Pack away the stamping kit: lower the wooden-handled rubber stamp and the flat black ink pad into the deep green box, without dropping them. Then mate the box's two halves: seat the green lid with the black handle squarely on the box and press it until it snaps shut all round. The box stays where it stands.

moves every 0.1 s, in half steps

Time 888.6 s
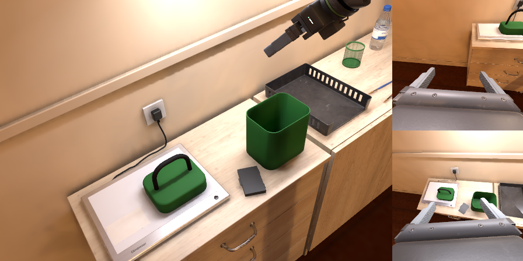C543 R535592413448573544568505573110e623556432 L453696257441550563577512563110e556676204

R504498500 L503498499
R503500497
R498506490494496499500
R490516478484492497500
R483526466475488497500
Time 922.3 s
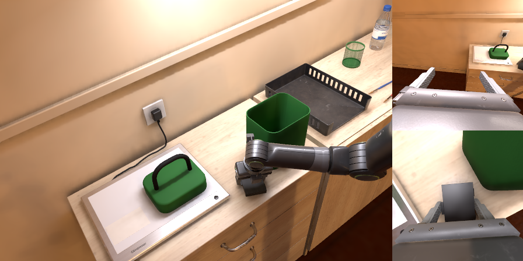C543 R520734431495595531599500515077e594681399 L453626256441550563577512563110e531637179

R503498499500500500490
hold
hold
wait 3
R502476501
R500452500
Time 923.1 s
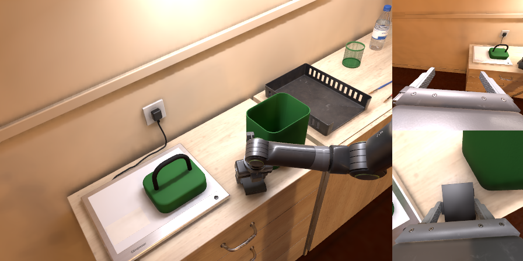C543 R520731431495595531599500515077e595681400 L453626256441550563577512563110e531637179

R492430498500498504500
R482412496499496506500
R477402498498496508500
R475398502498500510500
R478396505499504511500
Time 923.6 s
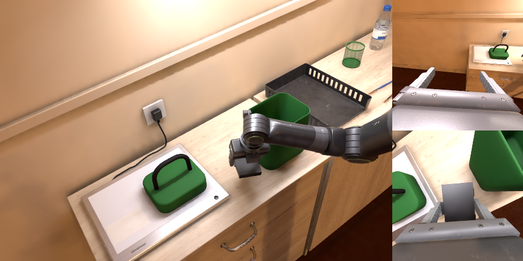C543 R515708431488595530598507517077e592675410 L453626256441550563577512563110e531637179

R486396511500508509500
R497398521499512506500
R509402533500518504500
R527420541499528502500
R540440547498534499500
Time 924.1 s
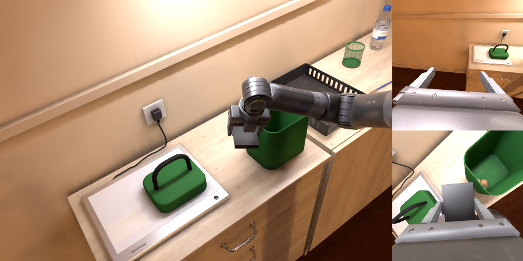C543 R515682438488594532599512502077e589659428 L453626257441550563577512563110e531637179

R546460548497534497500
R552476546498534495500
R552488544498536495500
R551492543497536497500
R551496541497534497500
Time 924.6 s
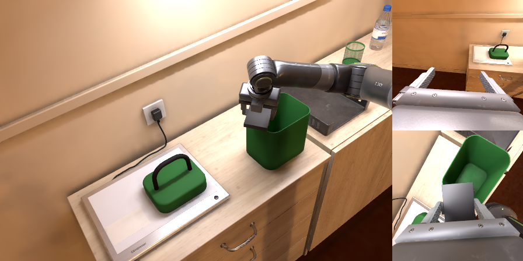C543 R529676452504595531593508465077e597643439 L453626257441550563577512563110e531637179

R552500540498534495500
R552502540498536495500
R552504540498536495500
R551506537500534496500
R551508537499534497500
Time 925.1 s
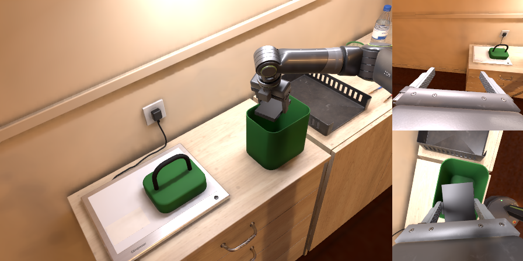C543 R543678462517595526577503436077e606632444 L453626257441550563577512563110e531637179

R549508536501534498500
R548508533501534498500
R538508527501528498500
R527506517501518498500
R514500509501510498500
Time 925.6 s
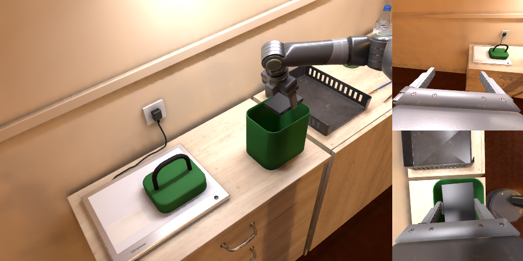C543 R553681470525595520559502419077e611625445 L453626257441550563577512563110e531637179

R506498501
R503498497
hold
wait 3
R503496497
hold
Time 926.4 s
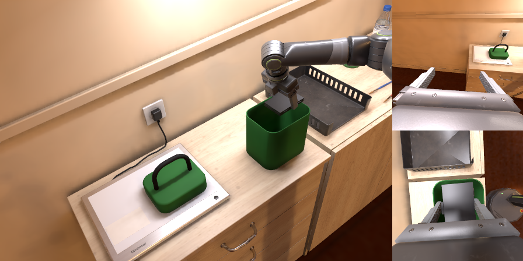C543 R553681470525595520558502419077e611624445 L453626257441550563577512563110e531637179

hold
R502498496
hold
R502502496
R503520497497502501500
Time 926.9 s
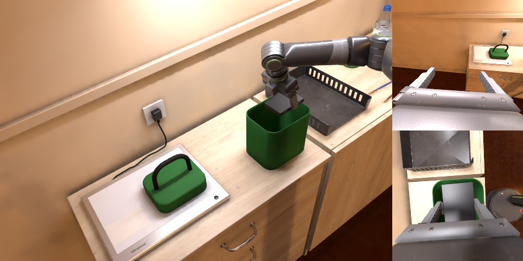C543 R553682470525595520558502418077e611625445 L453626257441550563577512563110e531637179

R505542498
R503564499497502501500
R501576498
R501580498
R503578499
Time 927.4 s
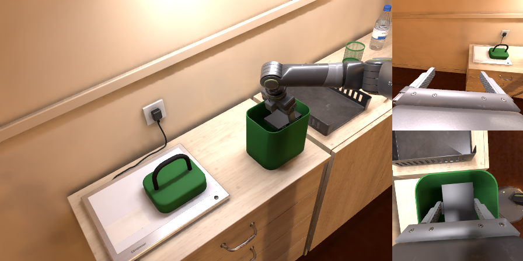C543 R553701470525595517557500418077e609641440 L453626257441550563577512563110e531637179

R503578499
R503578499
R502578501
R498576504
R497568505
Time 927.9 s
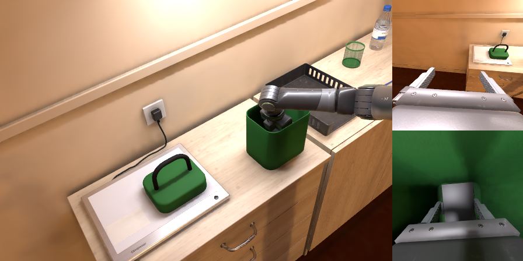C543 R553723471525595517557500418077e605656431 L453626257441550563577512563110e531637179

R499558506
R502544505500502500500
R505530503
R507516499500502500500
hold
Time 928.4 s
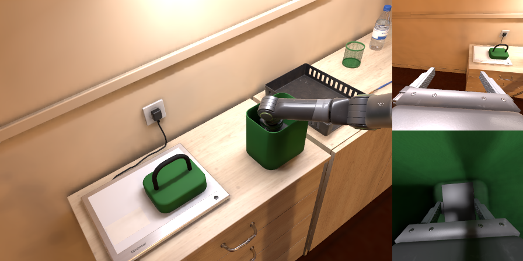C543 R553733472526595517556500417077e600661427 L453626257441550563577512563110e531637179

hold
hold
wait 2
R500496500
hold
R500498500
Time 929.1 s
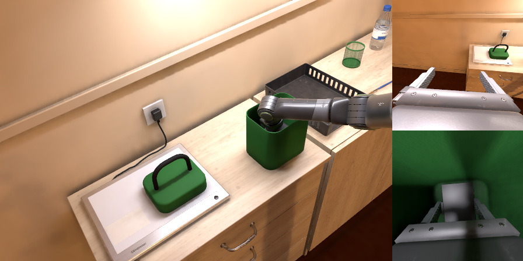C543 R553733472526595517556499417077e600661427 L453626257441550563577512563110e531637179

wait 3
R502498496500500500510
hold
R503498499
hold
hold
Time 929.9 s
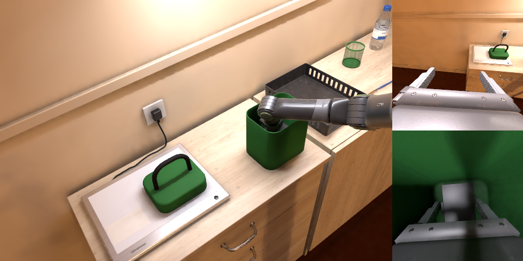C543 R553733472526595517556499417087e600661427 L453626257441550563577512563110e531637179

hold
R499488497
R497468497502498501500
R499442493
R502420490499498502500
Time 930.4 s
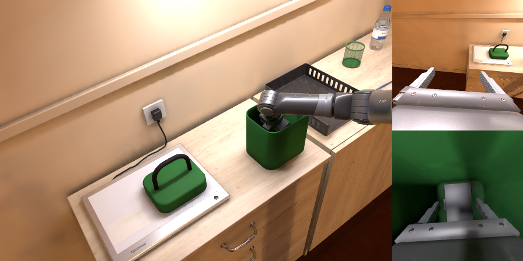C543 R552724471525595518557500418087e602658429 L453626257441550563577512563110e531637179

R505410489
R505406494500500500500
R504406495
R501404498
R501404498
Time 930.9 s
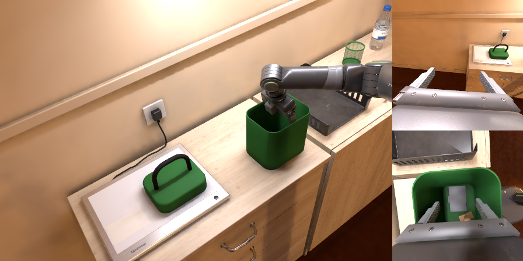C543 R553698470525595518557501418087e609642439 L453626257441550563577512563110e531637179

R503406499
R503416497
R503434497
R503458499
R503480499
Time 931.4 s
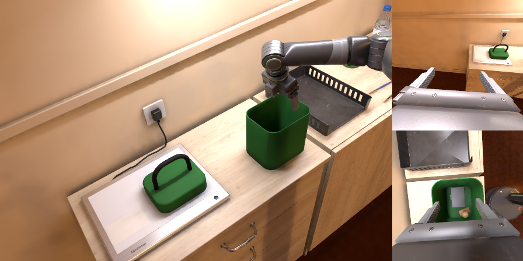C543 R553681470525595518557500418087e611625445 L453626257441550563577512563110e531637179

hold
hold
hold
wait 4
R483496490503498503465
R458490481507498510500
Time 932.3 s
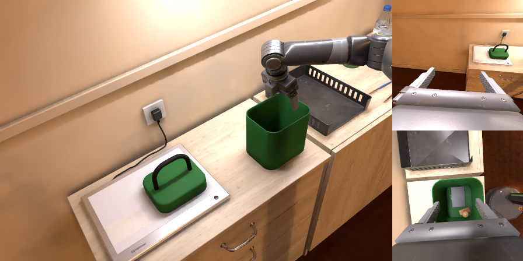C543 R551681469524595518557501418087e610626445 L453626257441550563577512563110e531637179

R431486473511496514500
R413486464514496517500
R405490458513498519500
R403494457515498520500
R404500456518498519500
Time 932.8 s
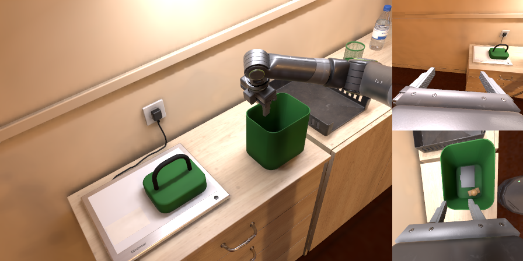C543 R528679460508595530558520421052e595643440 L453626257441550563577512563110e531637179

R406506455518502519500
R409508454516504518500
R410510452517504516500
R413512449516506514500
R416512448516508512500
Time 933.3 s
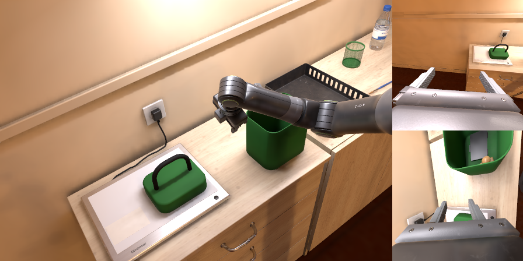C543 R502681447495590544550541424052e571662420 L453626257441550563577512563110e531637179

R416510448518510508500
R416512448519510507500
R416512448519510507500
R418512449520508505500
R420512450522508504500
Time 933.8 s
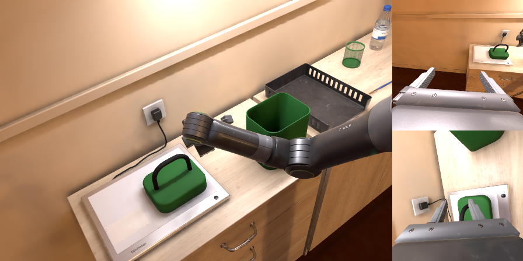C543 R478685433495580559541556428052e549669394 L453626256441550563577512563110e531637179

R422514451525508503500
R423516456530506503500
R426520464530504501500
R445518477526502501500
R467514491519502502500
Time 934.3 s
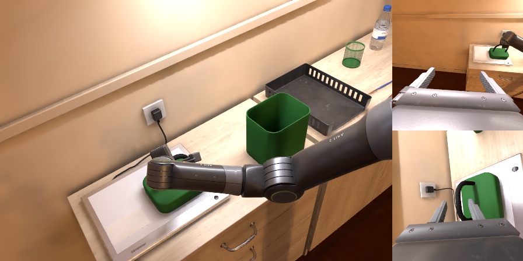C543 R457690421498562578537573443052e532661374 L452626256441550563577511563110e531637179

R488508501
R498502504504500502500
hold
hold
hold
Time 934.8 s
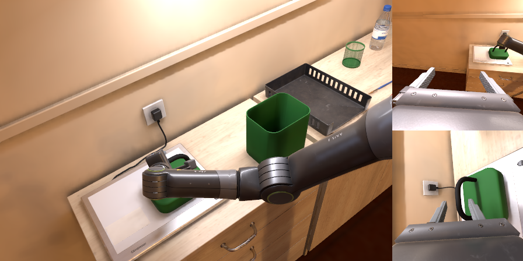C543 R455691421498558581536576446052e530659372 L453626256441550563577512563110e531637179

hold
hold
hold
R505498504
R506498505
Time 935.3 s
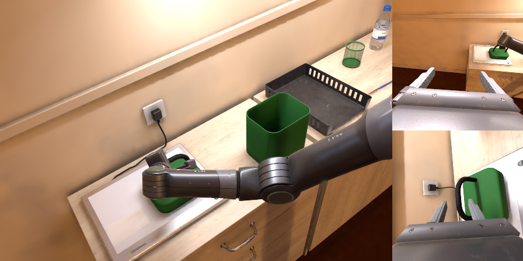C543 R455691421498559581536576446052e530659373 L453626256441550563577511563110e531637179

hold
hold
hold
R503510517
R502522534
R503530546498500499500
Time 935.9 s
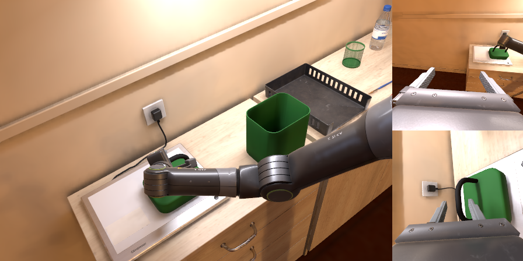C543 R455694424498558581536576446052e530659375 L453626256441550563577511563110e531637179

R503534550
R503534550
R504532548500498500500
R503524537
R504514524
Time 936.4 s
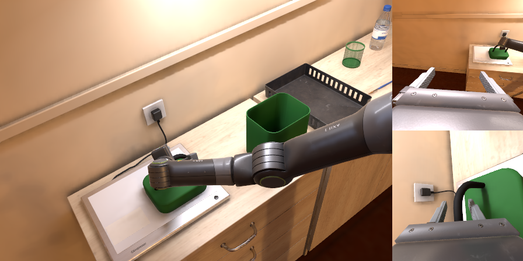C543 R455703437498559581537576446052e527654381 L453626256441550563577511563110e531636178

R505506513
R504502506
hold
hold
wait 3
R507496499
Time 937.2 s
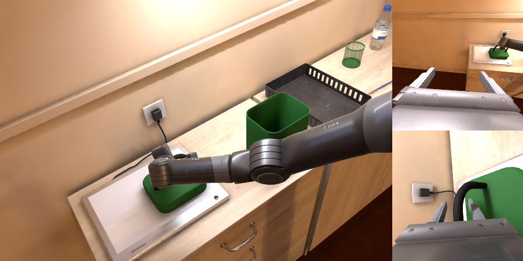C543 R454704439498559581537576446052e526652382 L453626256441550563577511563110e531636178

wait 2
R506498501
hold
R506498501500500500460
R506496501500500500460
R506496501500500500460
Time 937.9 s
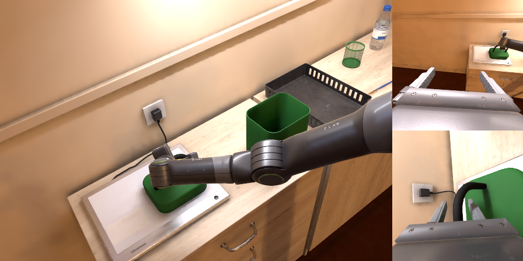C543 R455704438498559581537576446049e527653382 L453626256441550563577511563110e531636178

hold
R504498502500500500460
R504498502500500500472
hold
R506498501499500502500
